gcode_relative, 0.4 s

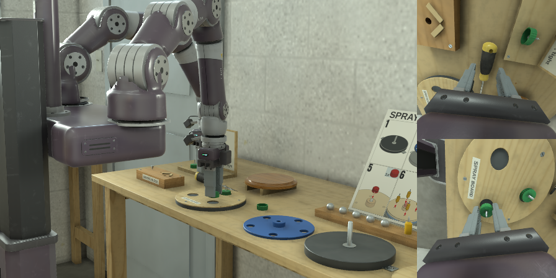R 387 -15 45, 0 0 -100, 90 43 0, 28. L 524 197 54, -1 0 -100, 100 1 -1, 48. Base. Camera -526 -1237 447, 58 80 -17, 81 -59 1

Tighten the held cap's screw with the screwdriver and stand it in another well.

T1 G91 G1 X-0.3 Y1.2 Z-15.8 A0.0 B0.0 C0.0 S19.1
T2 G91 G1 X-0.3 Y0.1 Z24.9
